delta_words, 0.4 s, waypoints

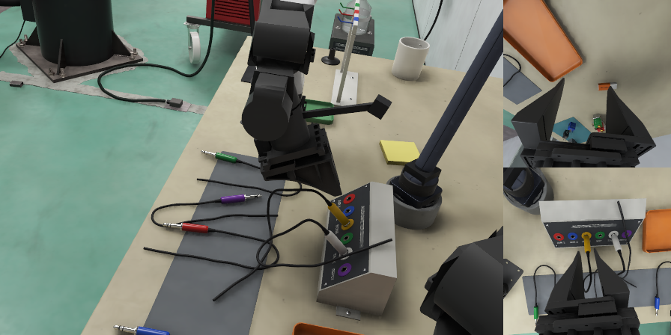R 168 454 569, 39 91 -14, -6 -13 -99, 24. L 200 453 188, 0 100 -2, 60 -1 -80, 75. Camera 582, 6 61 79, 100 -9 0

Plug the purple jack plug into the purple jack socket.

R left 145 down 3 away 54 tipnear 5 ccw 10 tipleft 1 L right 0
